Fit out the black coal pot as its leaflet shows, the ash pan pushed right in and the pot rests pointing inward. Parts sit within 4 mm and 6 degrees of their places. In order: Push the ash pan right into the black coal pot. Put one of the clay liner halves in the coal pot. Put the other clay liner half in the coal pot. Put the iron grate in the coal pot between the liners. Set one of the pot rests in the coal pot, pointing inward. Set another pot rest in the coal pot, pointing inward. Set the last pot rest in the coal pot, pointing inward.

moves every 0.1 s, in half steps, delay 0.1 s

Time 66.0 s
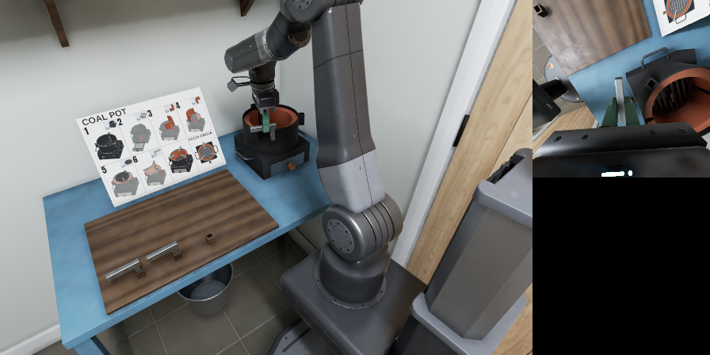C539 R500625466501600500478500597011e526520390

R558472589500510500500
R558482589500510500500
R558488589500512500500
R557490587502512501500
R555492584502512501500
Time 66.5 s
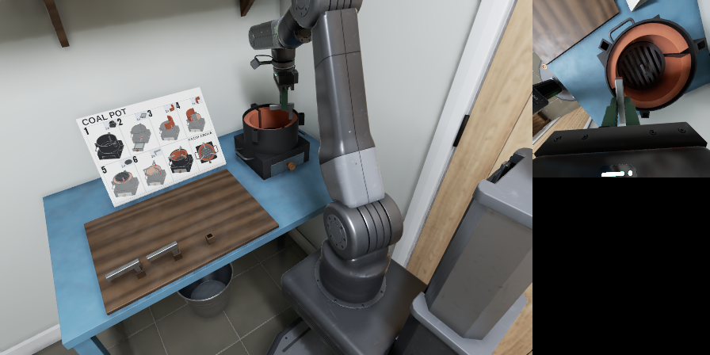C539 R516620491501600500488501599011e528527406

R547500571502510501500
R535508555500508500500
R518514529
R506516508
R501508498502500501500
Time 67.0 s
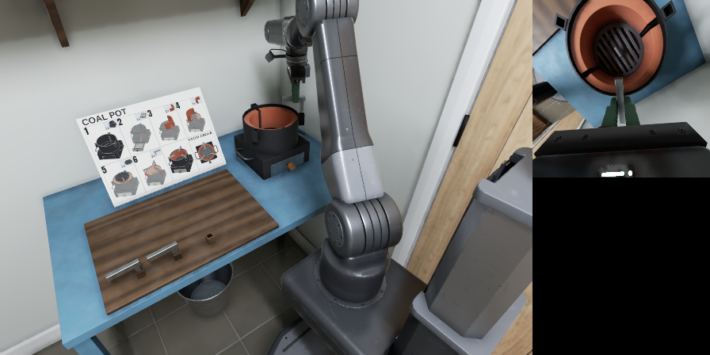C539 R523623503500600499494501600011e530533416

hold
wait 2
R499498496
R497498495
R497496495
hold
